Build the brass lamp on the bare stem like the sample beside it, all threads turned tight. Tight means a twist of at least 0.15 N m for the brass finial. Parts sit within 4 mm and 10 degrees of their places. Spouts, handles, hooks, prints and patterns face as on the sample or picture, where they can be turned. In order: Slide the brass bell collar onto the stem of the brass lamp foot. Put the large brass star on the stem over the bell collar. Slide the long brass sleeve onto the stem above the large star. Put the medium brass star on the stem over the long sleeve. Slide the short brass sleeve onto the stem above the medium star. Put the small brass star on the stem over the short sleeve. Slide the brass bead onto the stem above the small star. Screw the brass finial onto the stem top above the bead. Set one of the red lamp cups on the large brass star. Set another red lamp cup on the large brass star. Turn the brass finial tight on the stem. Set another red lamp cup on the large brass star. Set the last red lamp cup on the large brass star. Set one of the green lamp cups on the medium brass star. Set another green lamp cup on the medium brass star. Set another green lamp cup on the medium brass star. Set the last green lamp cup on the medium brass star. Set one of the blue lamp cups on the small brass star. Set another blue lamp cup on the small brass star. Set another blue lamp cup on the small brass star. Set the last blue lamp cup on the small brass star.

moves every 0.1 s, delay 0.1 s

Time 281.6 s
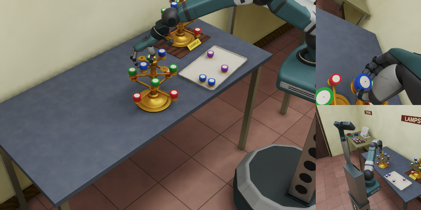C541 R485747600500600500400500496029t515525624i524570625m506568625e599672609

hold
Rt501510498i499495499m500496499
R500500500t499500500i501500500m500499500
Rt500498500i501502500m500502500
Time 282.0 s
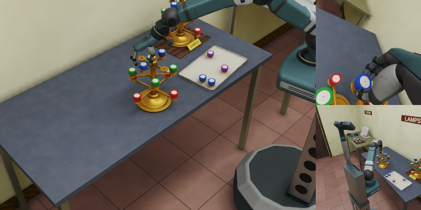C541 R485747600500600500400500496030t515524624i524570625m506569625e599672609

R500498500t500496500i500504500m500504500
R500487500t500492500i500509500m500510500
R502476500t500491500i499508500m500510500
R512476499501498500500t500494500i500505500m500507500
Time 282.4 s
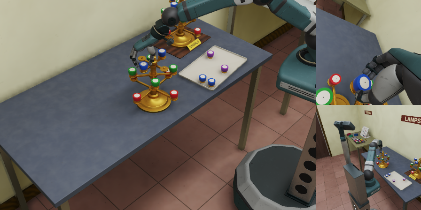C541 R485744599500600500400500496042t515518624i524576625m506575625e600670609

R523483498502496501500t500501500i500498500m500499500
R537492498503495501500i500497500
R548499499504493501500
R552506504505493501500t500501500
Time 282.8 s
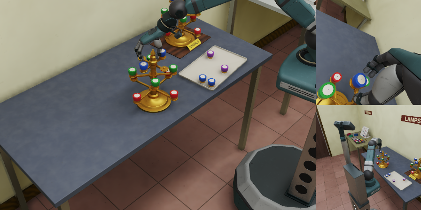C541 R497738599498600504401499490045t515517624i524577625m506577625e612657609

R550510511505495501500
R546515519505497501500
R543517525505498501500
R540520530504500500500
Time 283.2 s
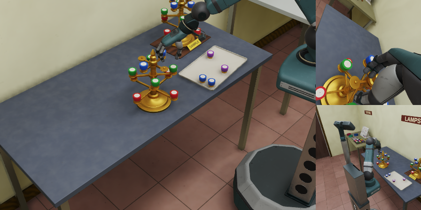C541 R517743605495599511402497482044t515517624i524577625m506576625e626648611

R537521532504501500500
R533524534504501500500
R531527535505502500500
R529530534504502500500
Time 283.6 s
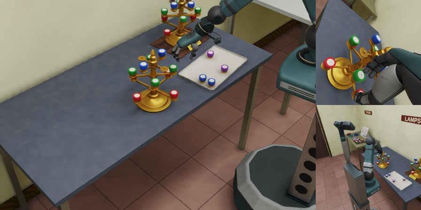C541 R532752618494598517401497484044t515517624i524577625m506576625e632645614

R527533533504502499500
R525535533504502499500
R524537532504502500500
R523538531504502500500
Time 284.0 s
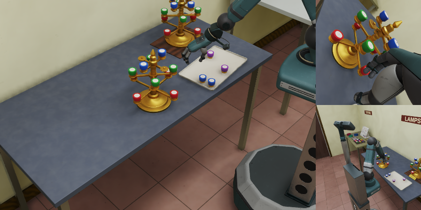C541 R544767631495597523401498487044t515517624i524577625m506576625e628647619

R522538531504502499500
R521540529504503499500
R520541526504503499500
R514537520
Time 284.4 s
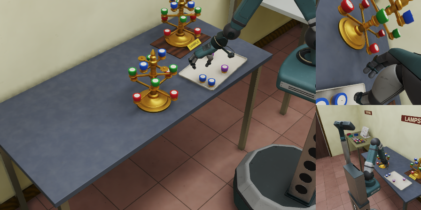C541 R552781642497596528401499490044t515517624i524577625m506576625e621651624

R508530512502501500500
R504517506
R502506503
R501500501
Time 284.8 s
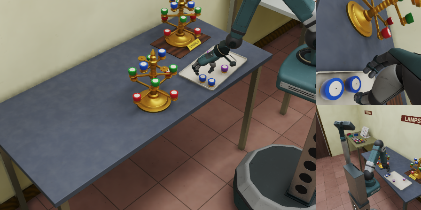C541 R556794648497595531400500492044t515517624i524577625m506576625e613659629

hold
hold
hold
R499509500
R498517500
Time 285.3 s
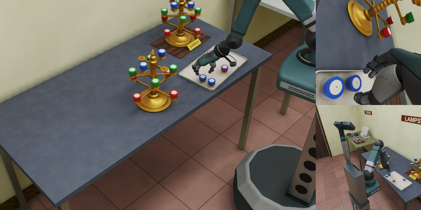C541 R556794648497595531400500492044t515517624i524577625m506576625e612660629

R498519500
R500515500t500505500i500494500m500495500
R501509500t500501500i500499500m500499500
R500505500t500508499i499497500m500497500
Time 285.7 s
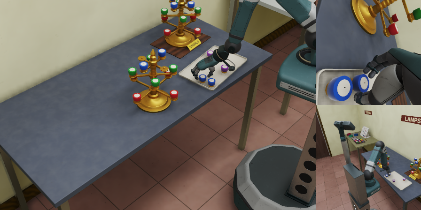C541 R556801648498595531400500492040t515519624i524574625m506574625e607665631

Rt500504500i500496500m500496500
hold
Rt500503500i500496500m500496500
Rt500501500i500499500m500499500
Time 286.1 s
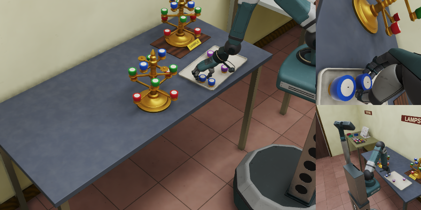C541 R556802648497595531400500492033t515522624i524571625m506571625e607665631

R501498500t501509498i499497499m500497499
R501486500t501516496i499493498m500494498
R499471499t502520495i499491498m500492497
R494459494500498500500t501518495
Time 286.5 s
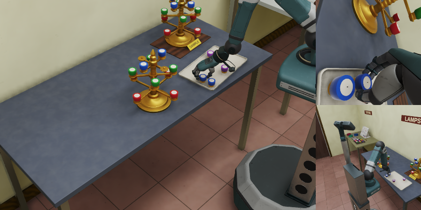C541 R556798648497595531400500492031t515525624i524570625m506570625e611661629

R489454487500496500500t501518495i499490498m499491497
R482453480500494500500
R478455475500493500500
R475457472500492500500
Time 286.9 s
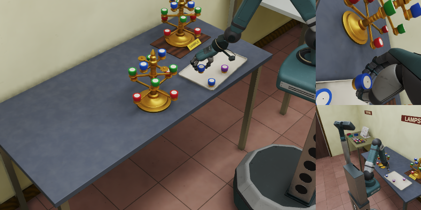C541 R550779642495595531401500485030t515525624i524570625m506570625e623650622

R474458470500492500500
R473459469499493500500
R472461469499493500500
R470463468500493500500
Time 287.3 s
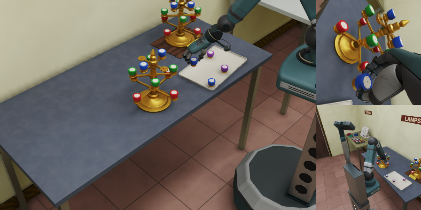C541 R540764631492595530403500476030t515525624i524570625m506570625e629646617

R468465466500492500500
R466470465500493500500
R463475464500493500500
R461480464500493500500
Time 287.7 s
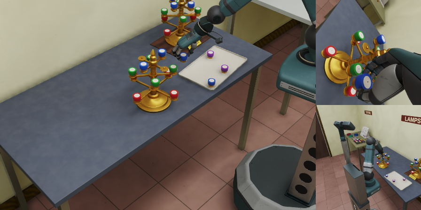C541 R525748616489595529407501464030t515525624i524570625m506570625e628647612

R461485465500494501500
R467493471500495501500
R476501480
R487503489
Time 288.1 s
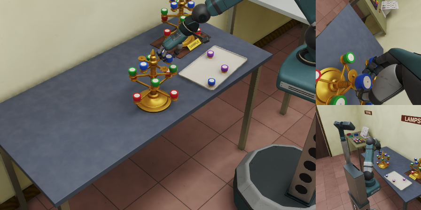C541 R511743604487595528410501457030t515525624i524570625m506570625e620651609

hold
R501499499500500501500
hold
R500501500
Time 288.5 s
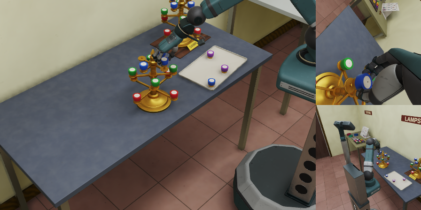C541 R507743601486595528410500456030t515525624i524570625m506570625e618653608

R500505501
R502509501
R502511501
R501510501
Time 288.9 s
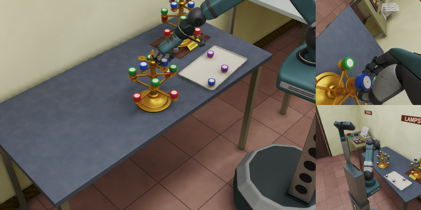C541 R508746601486595528410500456030t515525624i524570625m506570625e617654608

R500506501
hold
hold
hold
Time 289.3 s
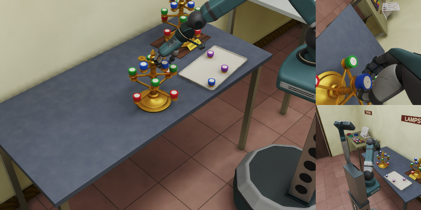C541 R508748602486595528410500456030t515525624i524570625m506570625e616654608

hold
Rt501509498i499495499m500495499
R500499500t500499500i500499500m500499500
Rt500498500i500502500m500502500
R500497500t500496500i500504500m500504500
R501487500t500492500i500509500m500509500
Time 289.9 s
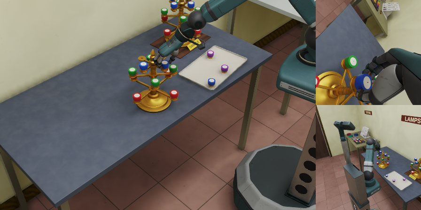C541 R508748602486595528410500456034t515523624i524572625m506571625e616654608

R502476501t500491500
R510475507499503500500t500494500i500505500
R520482515497506499500t501500500i500498500m501499500
R532493523496509499500
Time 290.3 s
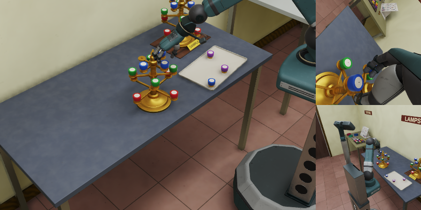C541 R510740603487595527409499458050t515515624i524579625m506579625e623650610

R540504528495511499500
R541516530494513499500
R538525528494513498500
R535532526494513498500
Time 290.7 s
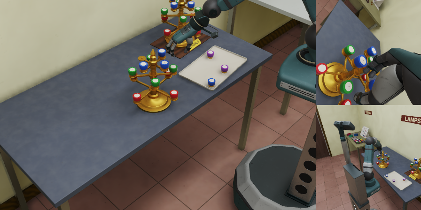C541 R527743614492597521403497474045t515517624i524576625m507577625e633644613

R534535525495513499500
R533537525495512499500
R533538525495513499500
R533538524495513499500
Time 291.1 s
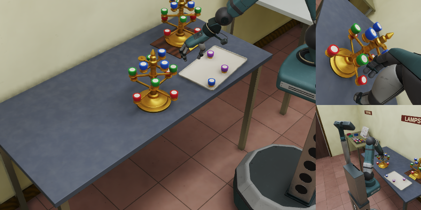C541 R540756622496599515400497491045t515517624i524576625m507577625e634644615

R533538524495513499500
R532538524495514499500
R532539523495514499500
R531540522495514499500
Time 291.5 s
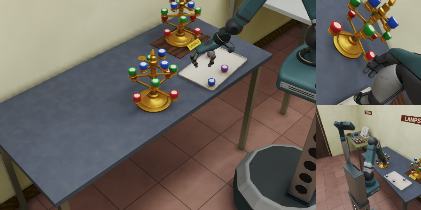C541 R555774633499600506401498513045t515517624i524576625m507577625e628647621

R528540521496513500500
R520537516497509500500
R512531510498506500500
R506518505
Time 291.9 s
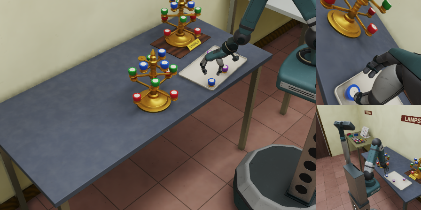C541 R565789639500600501404500528045t515517624i524576625m507577625e620653626

hold
R501500501
hold
R500501501
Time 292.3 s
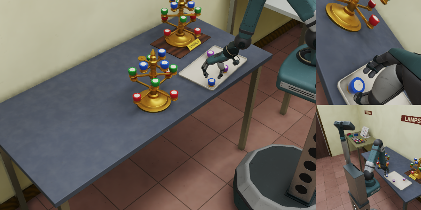C541 R567794640500600500405500531045t515517624i524576625m507577625e616656628

R499508501
R499515501
R499517501
R500514501t500505500i500494500m500494500
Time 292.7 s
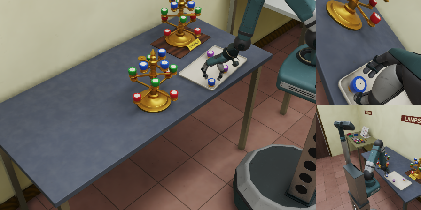C541 R566798640500600500405500531045t515517624i524576625m507577625e612660629

R501509500t500501500i500499500m500499500
R500504500t500508499i499496499m500496499
Rt500508500i500495500m500495500
Rt500503500i500495500m500495500
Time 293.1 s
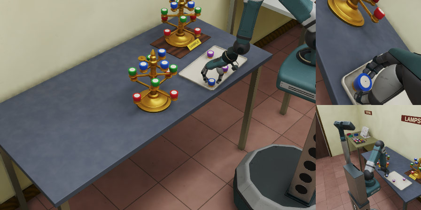C541 R566801640500600500405500531037t516521624i524573625m507573625e610662630

Rt500497501i500501501m500496501
Rt500503500i499499500m500499500
R500498500t501512498i499496499m500497499
R500487500t501518496i499492498m499494497
